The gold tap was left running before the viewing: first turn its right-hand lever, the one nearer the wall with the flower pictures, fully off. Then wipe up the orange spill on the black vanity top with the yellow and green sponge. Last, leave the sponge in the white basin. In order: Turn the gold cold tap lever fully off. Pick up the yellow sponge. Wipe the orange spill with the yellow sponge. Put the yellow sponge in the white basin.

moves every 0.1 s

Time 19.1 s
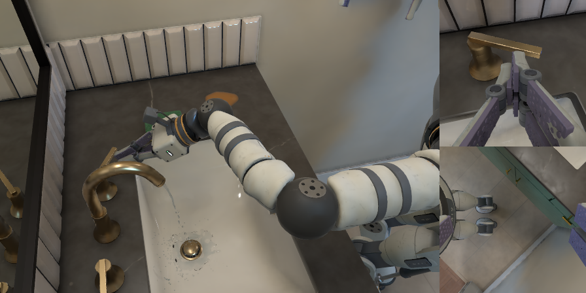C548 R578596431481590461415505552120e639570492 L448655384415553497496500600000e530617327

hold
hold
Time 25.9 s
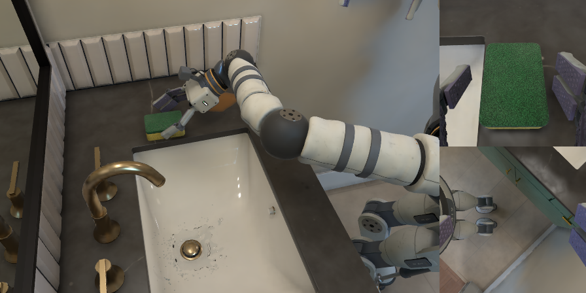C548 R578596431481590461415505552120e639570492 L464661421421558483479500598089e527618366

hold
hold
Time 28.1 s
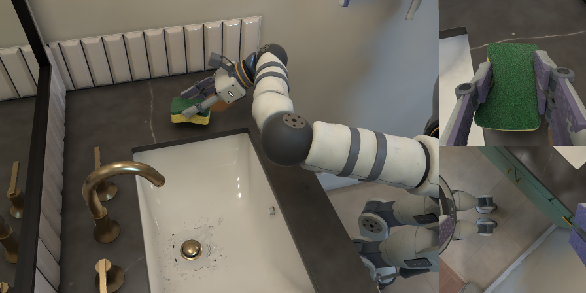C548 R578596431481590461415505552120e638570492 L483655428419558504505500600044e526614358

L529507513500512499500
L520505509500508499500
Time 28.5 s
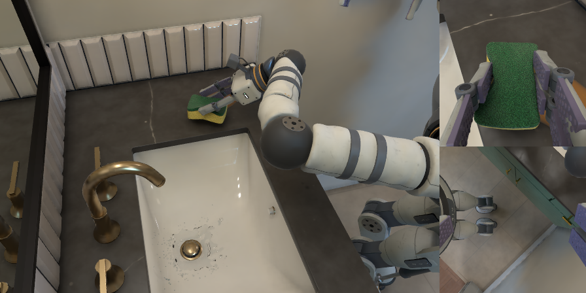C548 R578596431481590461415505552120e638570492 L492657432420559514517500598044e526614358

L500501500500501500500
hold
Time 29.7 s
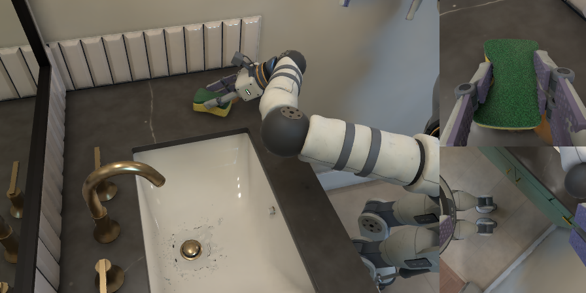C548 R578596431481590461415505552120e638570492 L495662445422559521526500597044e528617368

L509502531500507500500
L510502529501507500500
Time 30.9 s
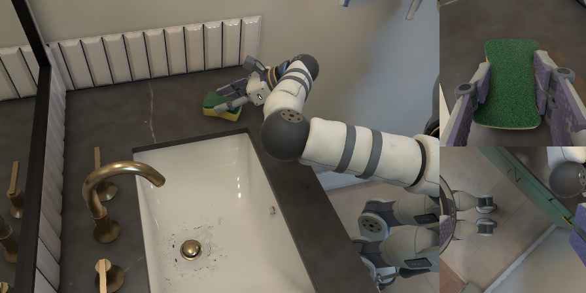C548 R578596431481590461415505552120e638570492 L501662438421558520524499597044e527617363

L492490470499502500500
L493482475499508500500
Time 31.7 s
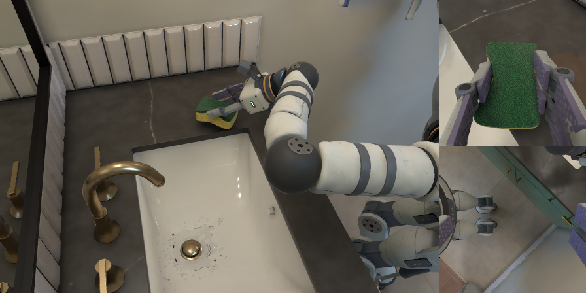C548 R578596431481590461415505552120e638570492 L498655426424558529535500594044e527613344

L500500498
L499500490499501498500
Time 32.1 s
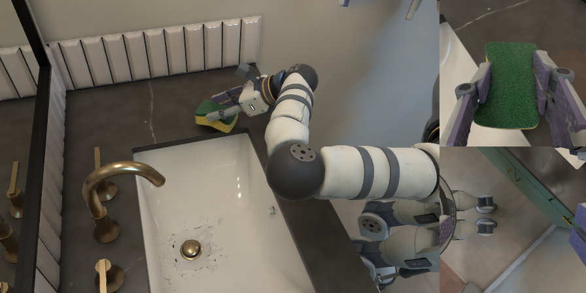C548 R578596431481590461415505552120e638570492 L498655422426560529537500593044e527613339

L497503456498506496500
L497506450497506495500
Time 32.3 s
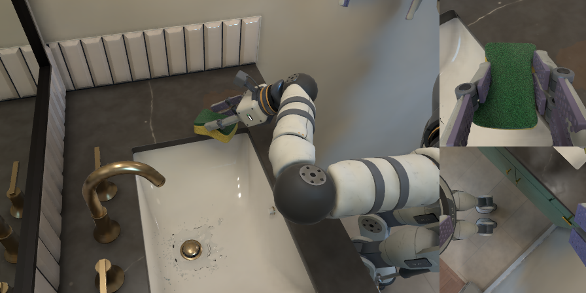C548 R578596431481590461415505552120e638570492 L497655413429562532541501591044e530614328

L498509448497506495500
L500514447497506495500
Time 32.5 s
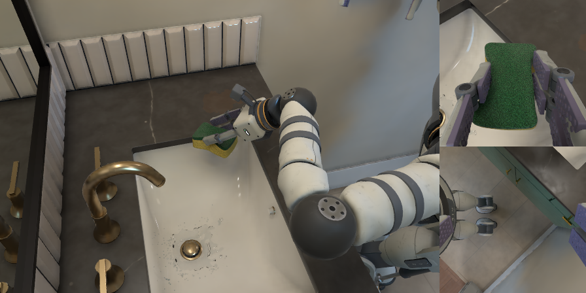C548 R578596431481590461415505552120e638570492 L496657402432566533545501589044e535616315

L501518449498505495500
L503523451498504496500
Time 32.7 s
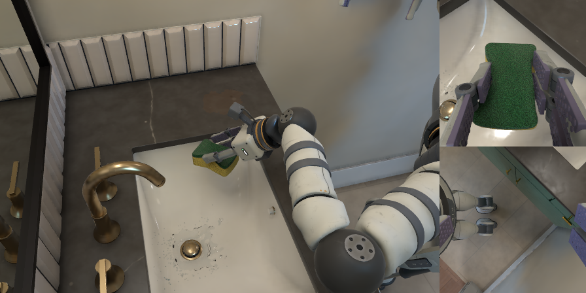C548 R578596431481590461415505552120e638570492 L497660391436568535549501587044e543619304

L504526452498504496500
L505528453498504496500
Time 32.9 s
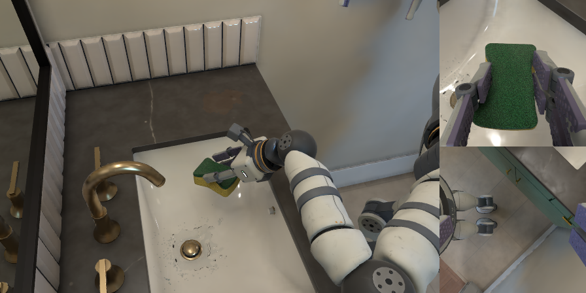C548 R578596431481590461415505552120e638570492 L497664384438570536551501586044e551623295

L505529455498504497500e541511471
L506531455498504497500
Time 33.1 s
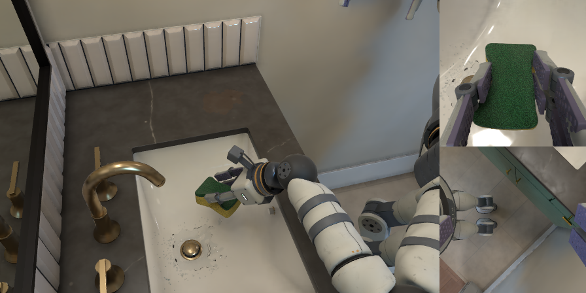C548 R578596431481590461415505552120e638570492 L499672372442572538554500584044e560626289

L506531455498503497500
L505533458498503497500
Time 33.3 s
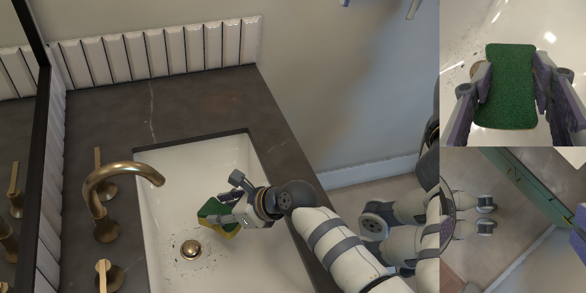C548 R578596431481590461415505552120e639570492 L500678362444574538556500583044e569627284

L503534462498503497500
L501535469
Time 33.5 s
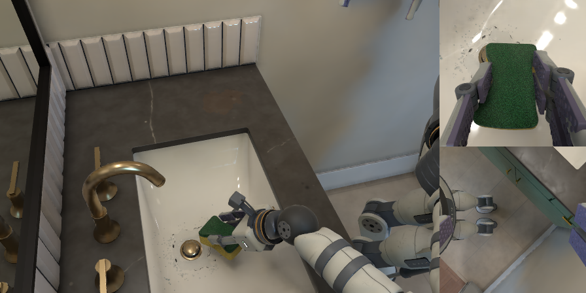C548 R578596431481590461415505552120e639570492 L500685354447575539558500581044e575628282

L500535477499501499500
L500529486
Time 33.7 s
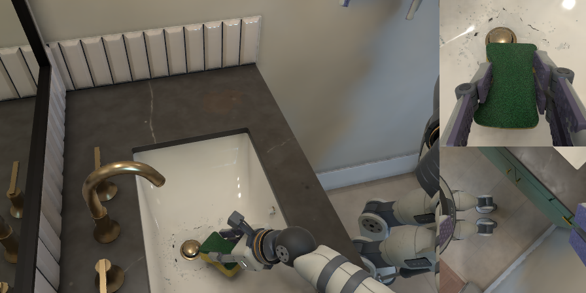C548 R578596431481590461415505552120e639570492 L500691350447576539559499581044e576628282

L499520492
L499510496
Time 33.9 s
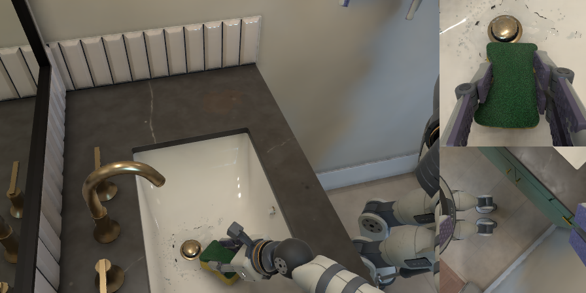C548 R578596431481590461415505552120e639570492 L500698347448576539559500580044e576628282

L500503499
hold
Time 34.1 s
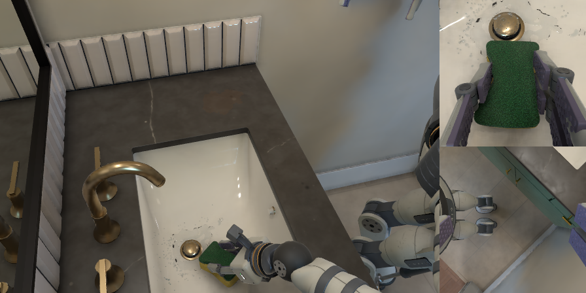C548 R578596431481590461415505552120e639570492 L500698347448576539559500580044e575628282

L500500500
hold
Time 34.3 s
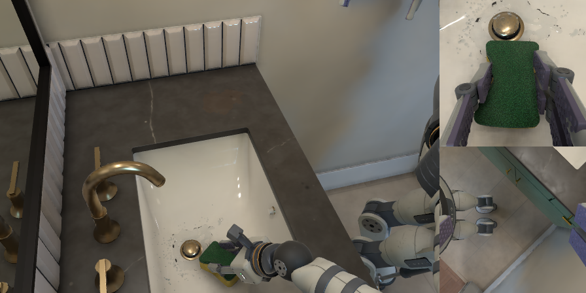C548 R578596431481590461415505552120e639570492 L500698347448576539559500581044e575628282

L500500500500500500540
L500500500500500500540
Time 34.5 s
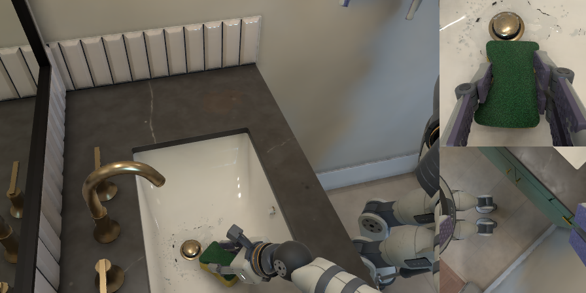C548 R578596431481590461415505552120e639570492 L500698347448576539559500581044e575628282

L500500500500500500540
L500500500500500500540
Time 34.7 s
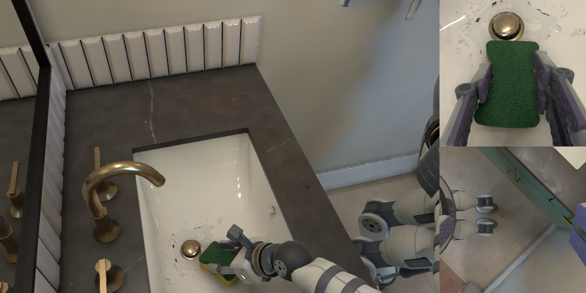C548 R578596431481590461415505552120e639570492 L500698347448576539559500581044e575628282

L500500500500500500540
L500500500500500500533
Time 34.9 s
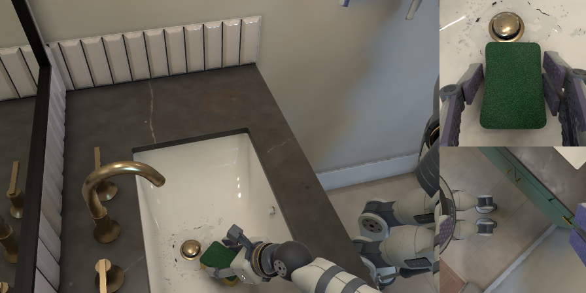C548 R578596431481590461415505552120e639570492 L500698347448576539559500581065e575628282

hold
hold
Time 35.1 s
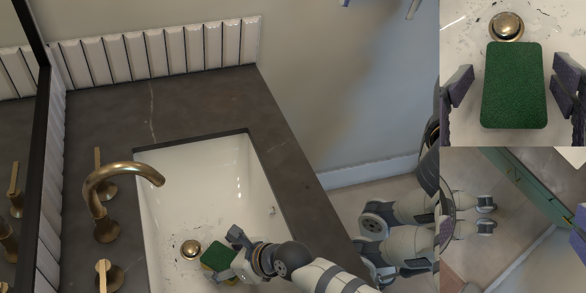C548 R578596431481590461415505552120e639570492 L500698347448576539559500581084e575628282

L501495500
L502485499
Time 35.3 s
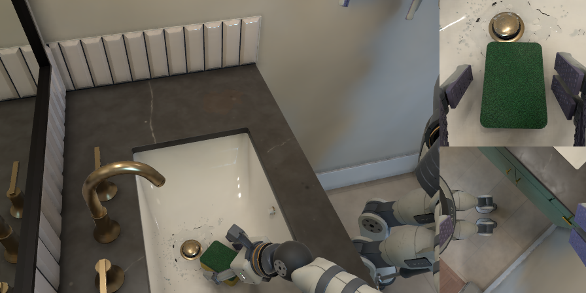C548 R578596431481590461415505552120e639570492 L500698347448576539559500581088e576628282

L502472498
L502461498501500501500
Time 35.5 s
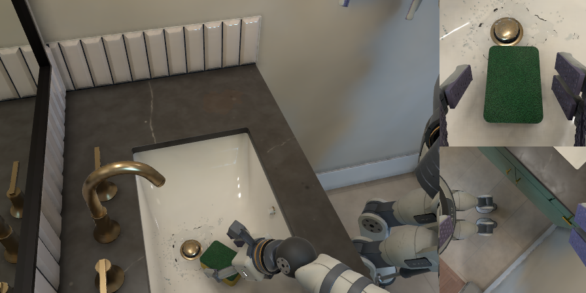C548 R578596431481590461415505552120e639570492 L501692346447576539559500581089e578628281

L500454501502500503500
L496451503503500504500
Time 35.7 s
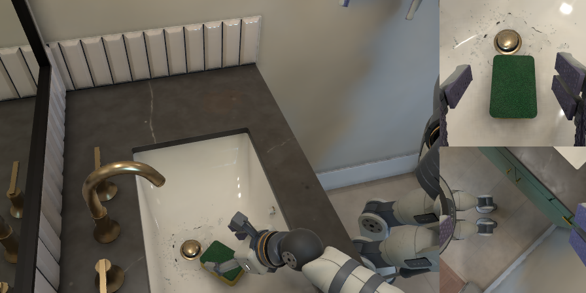C548 R578596431481590461415505552120e639570492 L501683346446574540559500581089e582627280

L493451505503500505500
L491454506504500506500
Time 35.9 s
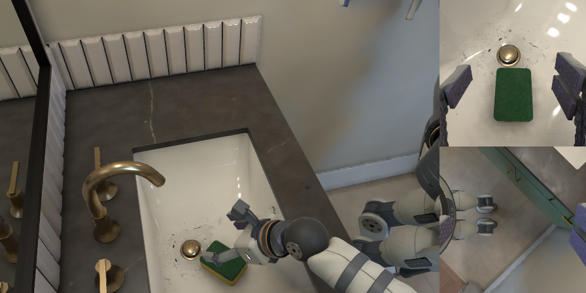C548 R578596431481590461415505552120e639570492 L500673347444572541559500581089e583628280

L492461506504500505500
L493471505503500504500
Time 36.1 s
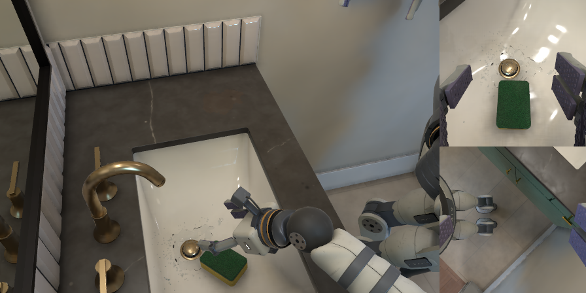C548 R578596431481590461415505552120e639570492 L498664349441568543559500581089e583628280

L495482503502500503500
hold
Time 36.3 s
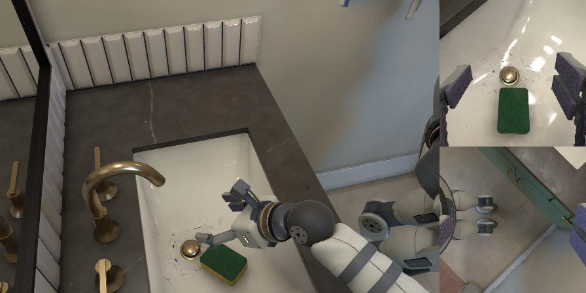C548 R578596431481590461415505552120e639570492 L497660349440567544559500581088e583628280

L500498500
hold
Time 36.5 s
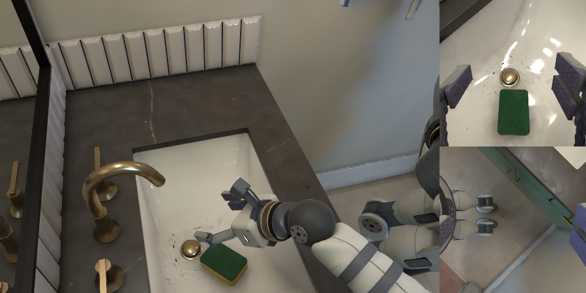C548 R578596431481590461415505552120e639570492 L497660349440566544559500581088e583628280

L500500500
hold
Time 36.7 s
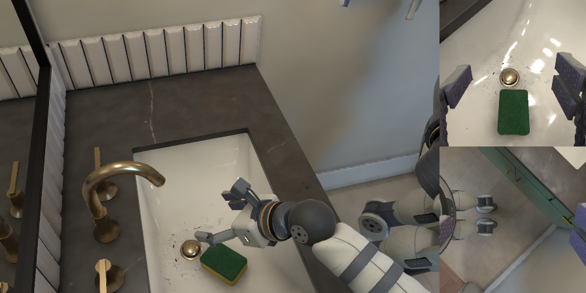C548 R578596431481590461415505552120e639570492 L497659349439566544559500581088e583628280

hold
hold
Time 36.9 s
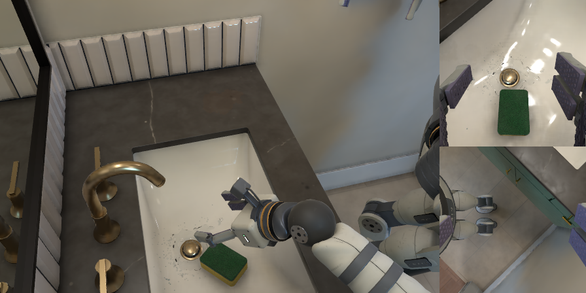C548 R578596431481590461415505552120e639570492 L497660349439566544559500581088e583628280

hold
hold
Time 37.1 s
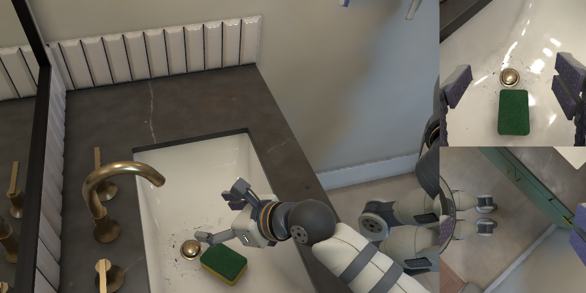C548 R578596431481590461415505552120e639570492 L497660349439566544559500581089e583628280

hold
hold
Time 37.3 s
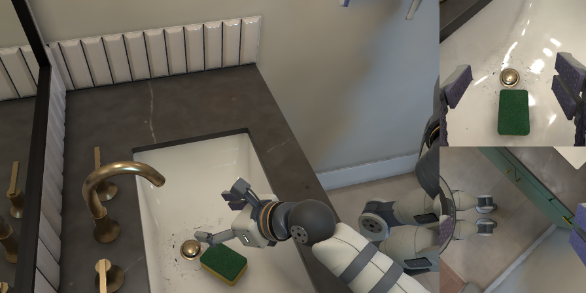C548 R578596431481590461415505552120e639570492 L497660349439566544559500581089e583628280

hold
hold
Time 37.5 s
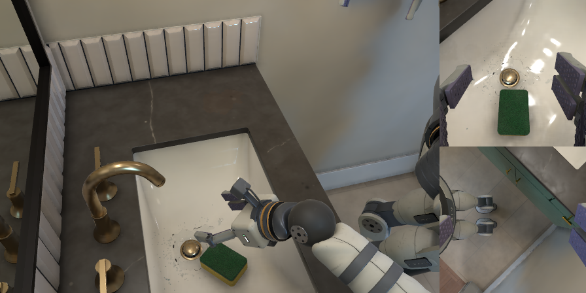C548 R578596431481590461415505552120e639570492 L497660349439566544559500581089e583628280

hold
hold
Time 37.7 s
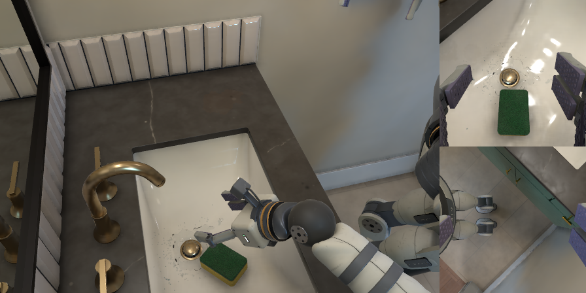C548 R578596431481590461415505552120e639570492 L497660349439566544559500581089e583628280

hold
hold
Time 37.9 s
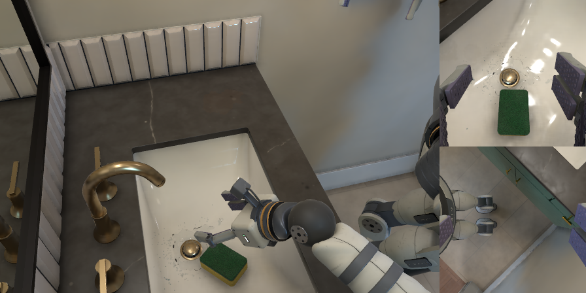C548 R578596431481590461415505552120e639570492 L497660349439566544559500581089e583628280

done
